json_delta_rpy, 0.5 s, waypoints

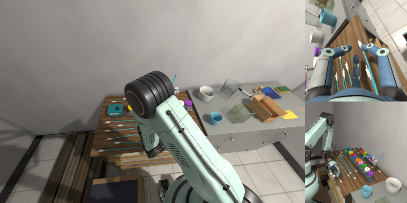R 267 -11 863, 23 -80 -55, -27 49 -83, 27, tips 0 -21 146, 19 11 147, -19 11 147. Base. Head -6 50. Camera 47 201 1552, 64 -7 -77, -11 -99 0

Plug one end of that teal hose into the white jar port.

{"arm": {"position": {"x": 1.7, "y": -4.9, "z": -5.6}, "rotation": {"roll": 1.8, "pitch": -0.9, "yaw": -2.6}, "grip": 0.11, "thumb": {"thumb_x": 0.0, "thumb_y": 6.0, "thumb_z": -2.5}, "index": {"index_x": -8.5, "index_y": -5.0, "index_z": -4.0}, "middle": {"middle_x": 8.5, "middle_y": -5.0, "middle_z": -4.0}}, "base": {"forward": -0.2, "left": 0.0, "turn_left": 0.0}}
